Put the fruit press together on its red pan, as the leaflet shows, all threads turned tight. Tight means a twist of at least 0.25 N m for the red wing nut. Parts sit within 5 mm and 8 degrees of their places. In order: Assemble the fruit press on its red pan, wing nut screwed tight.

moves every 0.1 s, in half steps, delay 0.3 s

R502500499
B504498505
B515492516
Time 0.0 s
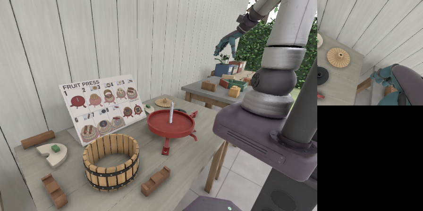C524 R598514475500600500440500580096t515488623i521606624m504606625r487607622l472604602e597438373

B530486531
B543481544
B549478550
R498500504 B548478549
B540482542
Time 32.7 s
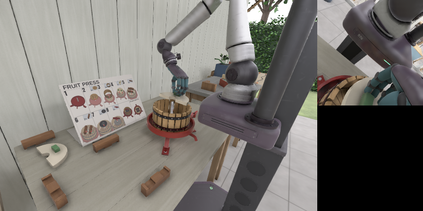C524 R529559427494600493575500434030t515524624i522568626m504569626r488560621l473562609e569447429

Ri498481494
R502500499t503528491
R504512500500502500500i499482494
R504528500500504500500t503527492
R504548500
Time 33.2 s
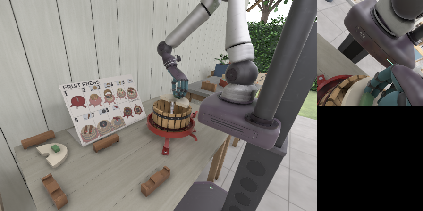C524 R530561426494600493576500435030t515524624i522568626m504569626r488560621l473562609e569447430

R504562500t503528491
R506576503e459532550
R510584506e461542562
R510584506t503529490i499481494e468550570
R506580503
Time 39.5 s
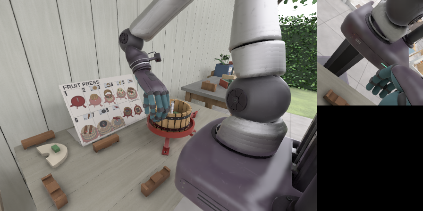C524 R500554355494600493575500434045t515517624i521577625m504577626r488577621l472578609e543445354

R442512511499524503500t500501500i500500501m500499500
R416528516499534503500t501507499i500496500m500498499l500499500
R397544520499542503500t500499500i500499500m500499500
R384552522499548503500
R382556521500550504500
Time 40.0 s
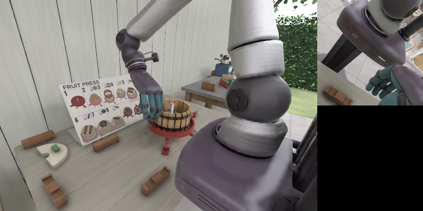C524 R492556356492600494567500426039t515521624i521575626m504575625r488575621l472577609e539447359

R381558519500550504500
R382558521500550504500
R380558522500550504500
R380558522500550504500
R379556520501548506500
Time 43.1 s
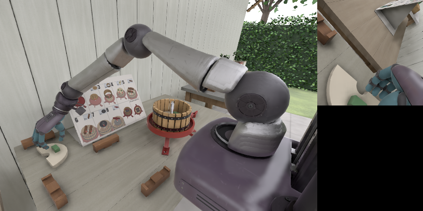C524 R396603374488598513442504419040t515519624i521574626m504574625r488575621l472577609e487502374

R505536502
R504536500
R503526501
hold
hold
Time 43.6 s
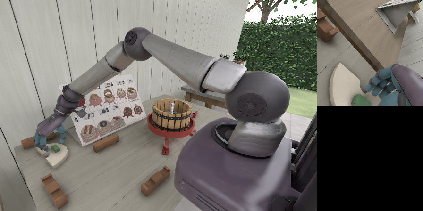C524 R397608374488598513441503419040t515519624i521574626m504574625r488575621l472577609e487505375

hold
hold
Rt500511500i500488500m500488500r500489500l500489500
hold
Rt500511500i500487500m500487500r500488500l500488500
Rt500506500m500494500r500495500
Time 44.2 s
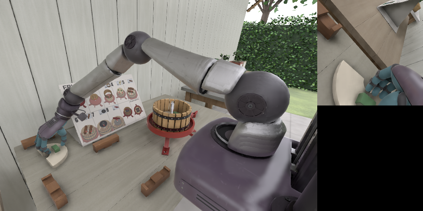C524 R397610374488598513441503419035t515522624i521571626m504571626r488572621l472574610e486507375

Rt500499500i500498500m500499500r500494500l501493500
Rt501514496i499493497m500497498r500495500
Rt503527489i499486494m500493496
Rt504532486i499484493m501492495
R504488498500502500500t503529487m501491496r500499500
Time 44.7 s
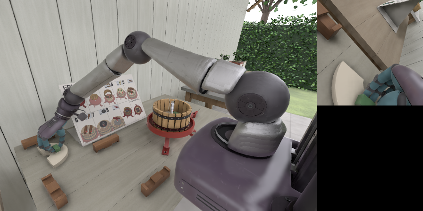C524 R397610374488598513441503419017t515529624i521561626m504561626r488558622l473559610e486506375

R504474498500504500500t503531486i499479492m501488495r500498500l500498500
R506454499500514500500
R512436498500528500500t503529488r500498500
R526426493500538500500t503527488i500479492m500488495
R539428488500546500500t502525490i501481493m500489496
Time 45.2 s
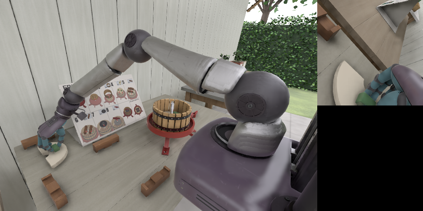C524 R397607374488598513439503420014t515533623i520562626m504562626r488555622l473557610e487504375

R554438482500548500500t502523491i501482493m500490496
R566452480500548500500t502521492i500483494
R574466478500548500500t501520493i499484494m501490496
R581478477500550500500t501519493i499485494m501491496
R582486476500550500500t501518494i499486495
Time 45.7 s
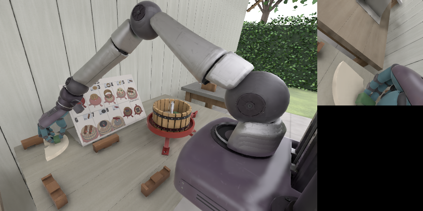C524 R404594371493598516419503442014t515533624i522562626m504562626r488554622l473557609e494484371

R583494473500548500500
R583498473500548500500t502520493i499486495
R583502473500548500500
R582504476500548500500t502522492i499485495m500491496e519466481
R582506476499548498500t502523491e516472484
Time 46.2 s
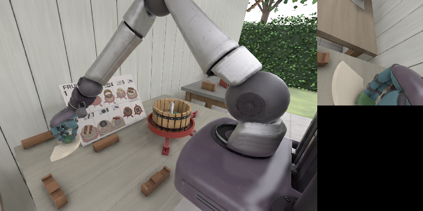C524 R420592366498598517404503473015t515532624i521561626m504562626r488554622l473557609e502470367

R582508476499550498500e512478484
R584508475501550497500t502523492
R582510476502550499500t502522492i499484494
R582512476502548499500
R581516477500548500500t502521492i499485494
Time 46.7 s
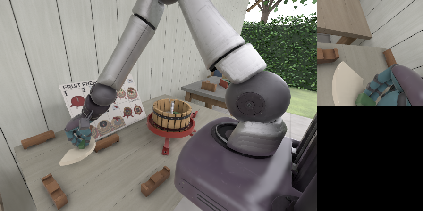C524 R437593361504599516400503507014t515532624i521561626m504562626r488554622l473557609e506465363

R580520475500548500500
R578528476500548500500t502520493i499486495
R573536476500548500500e467530502
R563546482500548500500
R547552486499544498500
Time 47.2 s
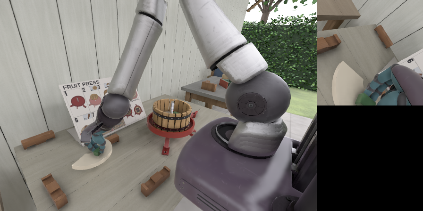C524 R453597356509599514408503540015t515532624i521561626m504562626r488554622l473557609e504464361

R530554493501536497500
R518550495502524499500
R508538498
R506522499500506500500
R503508501
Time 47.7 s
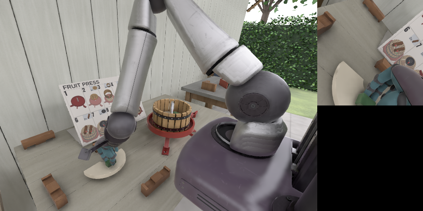C524 R462607354514598511424504564015t515532624i521561626m504562626r488554622l473557609e495474362

hold
Rt502522493i499485495
hold
Rt501517495i500489497m500494498
Rt500506498i500496499m500498499
Rt500499500i500501500m500501500r500501500l500501500
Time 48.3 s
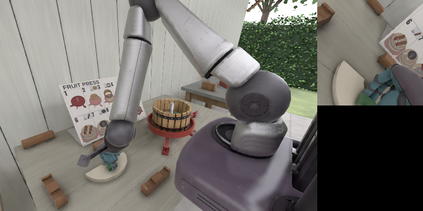C524 R462610353514598511425504566015t515531624i521561626m504561625r488554622l473557609e493477362

Rt500497500i500503500m500503500r500504500l500504500
Rt500496500i500505500m500505500r500506500l500506500
Rt500484500i500517499m500516500r500518500l500521500
Rt500486500l500519500
Rt500491500i500510500
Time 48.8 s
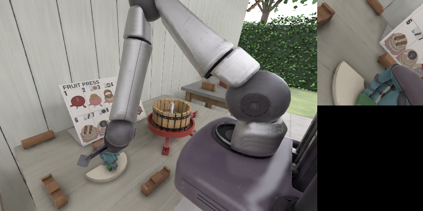C524 R462610353514598510425504566021t515528624i521564626m504564625r488558621l473560609e493477362

Ri500502500r500509500l500506499
hold
hold
hold
R502496499
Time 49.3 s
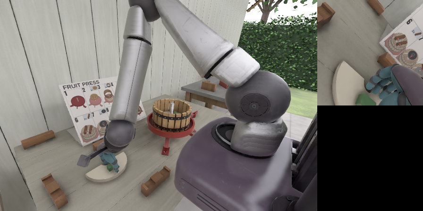C524 R462610353514598510425504566049t515515624i521578625m504579626r488578622l473581609e493477362

R502484499
R502470499500504500500
R503470501500518500500
R503480501501532502500
R503490501499544503500
R503494501498548501500e491508496
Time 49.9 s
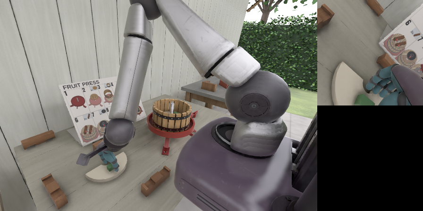C524 R462608353514598510426504567049t515515624i521578625m504579626r488579622l472581609e495474361

R504494503500550500500
R503494501500550500500
R503496501500552500500
R501496502500552500500
R503496501500552500500
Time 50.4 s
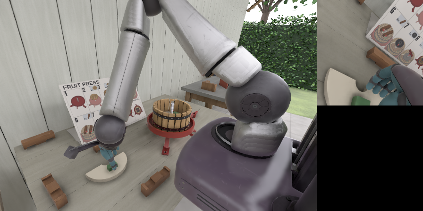C524 R462606353516599505449503586049t515515624i521578625m504579626r488579622l472581609e493474359

R503494501500550500500
R503494501501550502500
R503494501501550502500
R503496501500550500500
R503496501500550500500
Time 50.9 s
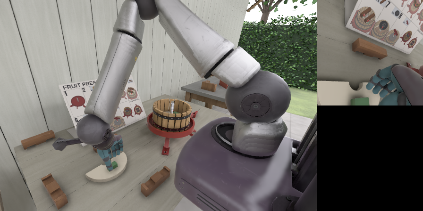C524 R462605353517599500480503598049t515515624i521578625m504579626r488579622l472581609e492476359

R503496501500550500500
R504494503501550502500
R504494503501550502500
R504496503500550500500
R503496501500552500500
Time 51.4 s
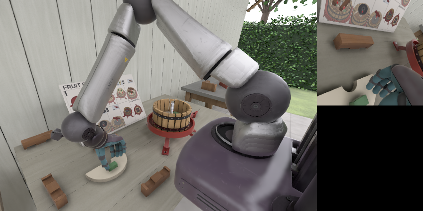C524 R462604353515599494518503598049t515515624i521578625m504579626r488579622l472581609e490479360

R503496501500552500500
R503494501500552500500
R503494501500550500500
R503494501500550500500
R503496501501550502500
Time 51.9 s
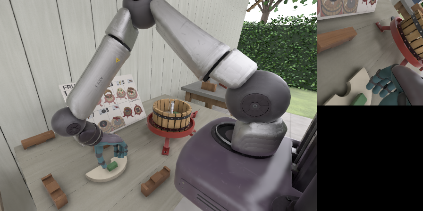C524 R462603354512599490552503585049t515515624i521578625m504579626r488579622l472581609e490482363

R504496500501550502500
R504496500500550500500
R503494501500550500500
R503494501500550500500
R503494501500550500500
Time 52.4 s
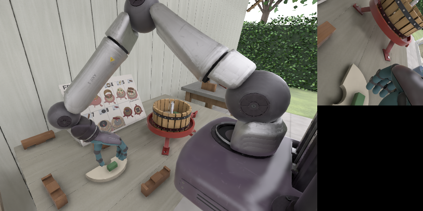C524 R462603353507599487578502562049t515515624i521578625m504579626r488579622l472581609e490484366

R504496500500550500500
R504496500500552500500
R504496500500552500500
R504494500500550500500
R503494501500550500500e519510531
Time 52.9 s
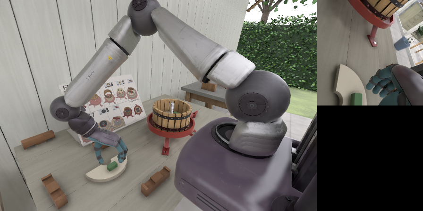C524 R462602353502599486595502531049t515515624i521578625m504579626r488579622l472581609e492486370

R504494500500550500500e528520546
R504496500502550499500e535532561
R504496500500550500500e542538568
R503496501500550500500e542534561
R503494501500552500500e543536558
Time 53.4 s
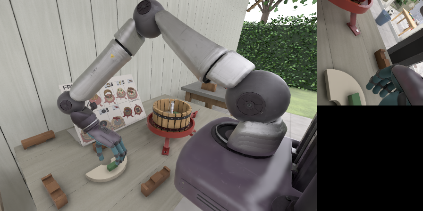C524 R462601353497599486600502496049t515515624i521578625m504579626r488579622l472581609e496488377

R502494499500552500500e544528551
R504494498500552500500e547532552
R505496497500550500500e551536552
R506498499499550498500e553538551
R506500499500550500500
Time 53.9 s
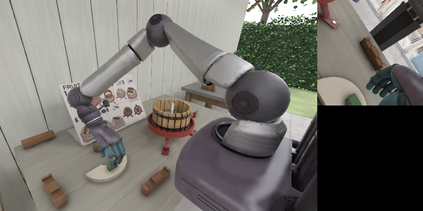C524 R462600353494599488593502464049t515515624i521578625m504579626r488579622l472581609e503494387

R504500498500550500500e551530540
R504500498500550500500
R504502498499550498500e550526534
R504502498499552498500e552528533
R503502496499550498500
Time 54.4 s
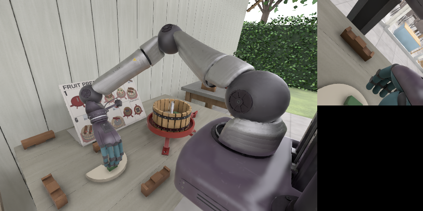C524 R463600353490599492573501431049t515515624i521578625m504579626r488579622l472581609e515500397

R504502498500550500500e550514525
R504502498500550500500e552516524
R504502498500552500500e555522525
R504502498500552500500
R502502499500550500500
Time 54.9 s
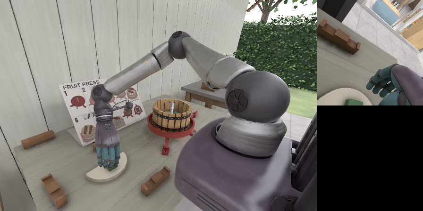C524 R463601353489599495544501410049t515515624i521578625m504579626r488579622l472581609e525504403

R502502499499550498500e546506514
R502502499499550498500
R502502499498550501500e544502510
R501502497498550501500
R503502496500550500500
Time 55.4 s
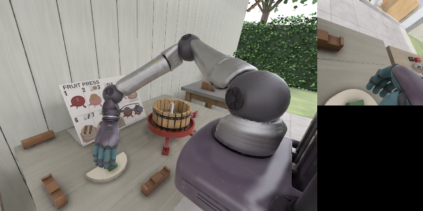C524 R463602353489599499510501400049t515515624i521578625m504579626r488579622l472581609e535506406

R501502497500552500500
R502502499500552500500
R502502499498550501500
R502502499497550499500e516476496
R502502499497550499500
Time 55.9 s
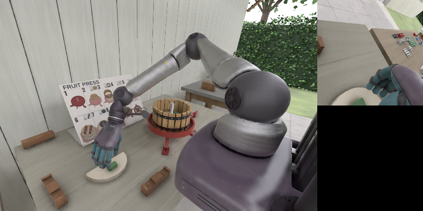C524 R463602353490599503475500403049t515515624i521578625m504579626r488579622l472581609e540501406

R502502499500550500500
R502502499500548500500
R501502497500534500500
R502500499500520500500
hold
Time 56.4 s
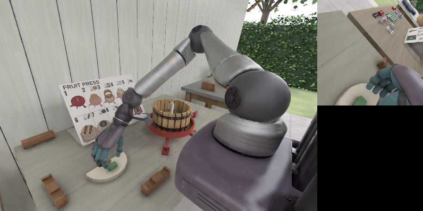C524 R463603353492600505442500418049t515515624i521578625m504579626r488579622l472581609e540493403

R502498499
hold
hold
R502512499
R502524499500498500500
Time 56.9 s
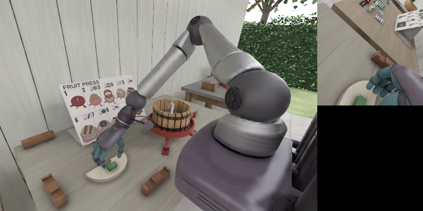C524 R463603353493600506433500426049t515515624i521578625m504579626r488579622l472581609e539490402

R502536499
R503536501
R502526499
hold
hold
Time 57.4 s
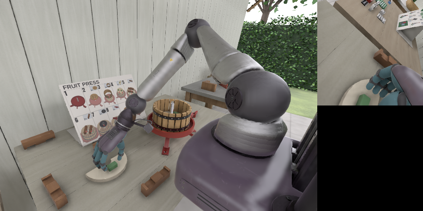C524 R463608353493600506434500425049t515515624i521578625m504579626r488579622l472581609e537494403

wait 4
R502500499
hold
hold
Rt500514500i500488500m500488500r500488500l500487500
hold
Rt500513500i500488500m500487500r500488500l500488500
Rt501509498i500497499m500500499r500497500l500498500
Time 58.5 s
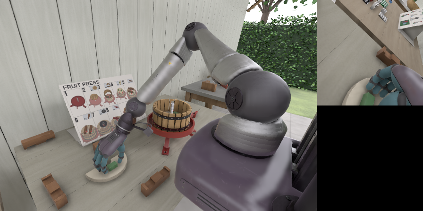C524 R463610353493600506434500425048t515515624i521578625m504578626r488578622l472581609e536495403

R500500500t503524492i499490496m501497497
Rt504537485i499483494m501493496
R499490498i499480494m501490496r500501500
R502474499500502500500t503535485i499475492m500486495r500498500l500498500
R502446499502510499500m500485495
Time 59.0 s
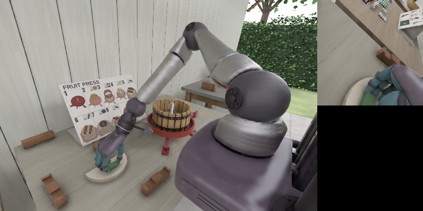C524 R463610353493600506434500425031t515526624i521571625m504572625r487566622l472568609e536495403

R502418499502524499500e517412461
R501394497500536500500
R501380497501544502500
R504374498500548500500
R505370502500548500500
